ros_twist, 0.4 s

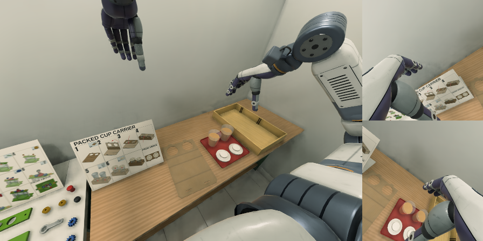R 360 -407 1378, 0 0 -100, 100 0 0, 96, tips 15 -12 123, 21 106 124, 4 106 125, -13 107 122, -28 104 102. L 511 -99 1512, 0 0 -100, -100 0 0, 96, tips 15 12 123, 21 -106 124, 4 -106 125, -13 -107 122, -28 -104 102. Base. Camera 125 -36 1605, 67 -36 -65, -47 -88 0

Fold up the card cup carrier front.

right_twist: {linear: {x: 0.000, y: 0.000, z: 0.000}, angular: {x: 0.00, y: 0.00, z: 0.00}}
right_gripper: {position: 0.096}
right_thumb: {thumb_x: 0.000, thumb_y: 0.000, thumb_z: 0.000}
right_index: {index_x: 0.000, index_y: 0.000, index_z: 0.000}
right_middle: {middle_x: 0.000, middle_y: 0.000, middle_z: 0.000}
right_ring: {ring_x: 0.000, ring_y: 0.000, ring_z: 0.000}
right_little: {little_x: 0.000, little_y: 0.000, little_z: 0.000}
left_twist: {linear: {x: 0.000, y: 0.000, z: 0.000}, angular: {x: 0.00, y: 0.00, z: 0.00}}
left_gripper: {position: 0.096}
left_thumb: {thumb_x: 0.000, thumb_y: 0.000, thumb_z: 0.000}
left_index: {index_x: 0.000, index_y: 0.000, index_z: 0.000}
left_middle: {middle_x: 0.000, middle_y: 0.000, middle_z: 0.000}
left_ring: {ring_x: 0.000, ring_y: 0.000, ring_z: 0.000}
left_little: {little_x: 0.000, little_y: 0.000, little_z: 0.000}
cmd_vel: {linear: {x: 0.000, y: 0.194}, angular: {z: -0.001}}
